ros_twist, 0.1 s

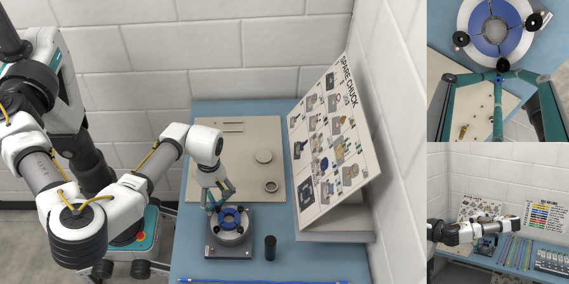R 470 -207 53, -1 2 -100, -100 -5 1, 11, tips 0 -9 199, 9 6 199, -13 7 199. Base. Camera 591 -821 1073, -10 64 -76, 99 5 -9

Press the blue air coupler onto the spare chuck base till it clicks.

twist: {linear: {x: 0.005, y: 0.001, z: -0.029}, angular: {x: 0.00, y: 0.00, z: 0.00}}
gripper: {position: 0.011}
thumb: {thumb_x: 0.000, thumb_y: 0.000, thumb_z: 0.000}
index: {index_x: 0.000, index_y: 0.000, index_z: 0.000}
middle: {middle_x: 0.000, middle_y: 0.000, middle_z: 0.000}
cmd_vel: {linear: {x: 0.000, y: 0.000}, angular: {z: 0.00}}
